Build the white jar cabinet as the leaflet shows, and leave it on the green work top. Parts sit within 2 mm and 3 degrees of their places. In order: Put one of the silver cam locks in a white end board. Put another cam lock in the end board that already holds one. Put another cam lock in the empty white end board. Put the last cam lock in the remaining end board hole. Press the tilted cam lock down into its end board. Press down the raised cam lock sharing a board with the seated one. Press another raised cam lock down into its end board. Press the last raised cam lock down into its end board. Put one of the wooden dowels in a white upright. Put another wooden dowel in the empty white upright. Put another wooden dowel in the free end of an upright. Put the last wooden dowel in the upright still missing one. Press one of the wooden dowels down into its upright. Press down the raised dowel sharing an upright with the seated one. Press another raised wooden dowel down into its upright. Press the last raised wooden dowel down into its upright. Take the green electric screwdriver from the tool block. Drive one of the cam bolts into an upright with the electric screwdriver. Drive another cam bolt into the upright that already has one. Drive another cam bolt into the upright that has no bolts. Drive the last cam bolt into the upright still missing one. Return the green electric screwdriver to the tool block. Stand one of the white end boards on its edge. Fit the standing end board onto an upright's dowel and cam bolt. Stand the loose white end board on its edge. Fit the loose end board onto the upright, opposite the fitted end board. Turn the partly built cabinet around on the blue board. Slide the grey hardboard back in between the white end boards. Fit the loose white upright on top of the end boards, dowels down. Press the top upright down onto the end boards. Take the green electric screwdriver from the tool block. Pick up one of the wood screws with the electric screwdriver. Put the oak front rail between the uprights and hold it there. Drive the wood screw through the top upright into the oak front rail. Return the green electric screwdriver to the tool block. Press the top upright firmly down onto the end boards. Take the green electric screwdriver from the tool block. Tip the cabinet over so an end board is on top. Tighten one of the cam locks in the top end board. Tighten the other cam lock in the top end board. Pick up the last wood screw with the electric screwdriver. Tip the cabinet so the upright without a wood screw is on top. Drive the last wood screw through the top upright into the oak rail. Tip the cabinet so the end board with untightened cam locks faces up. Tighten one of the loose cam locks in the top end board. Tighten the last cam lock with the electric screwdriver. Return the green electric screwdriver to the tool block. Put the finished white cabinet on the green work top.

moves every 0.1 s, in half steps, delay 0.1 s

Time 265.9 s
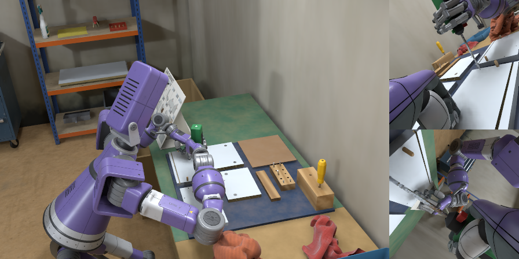C529 R496740654547507588412503547000t515543620i520557620m503548621r488551617e499746529 L477778683525594475419534548000t521456580i517451625m506456574r490460566e388780695

Li501504498
R503502500m502491496 Li501506498
R506504499i498487495m500494498 Li501507497
R506506499 Li501508497
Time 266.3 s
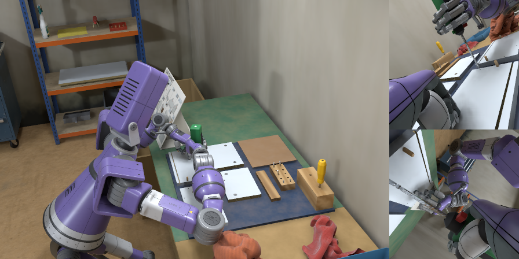C529 R496740654547507588412503547000t515543620i522557621m504548621r488552617e499746529 L477778683525594475419534548000t521456580i517451625m506456574r490460566e387780695

Rt502532482i499486495m502491495
R502506501i500486495m501492496 Li501507497
hold
R502506501 Li501508497
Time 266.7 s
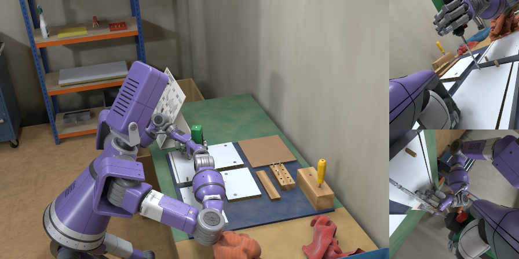C529 R496741654547507588412503547000t516543620i522556620m506548622r488552617e499746528 L477778683525594475419534548000t521456580i517451625m506456574r490460566e388780695

Ri498488496m498496499 Li501507497
Li501508497
Li502510496
Ri499486495m500491496
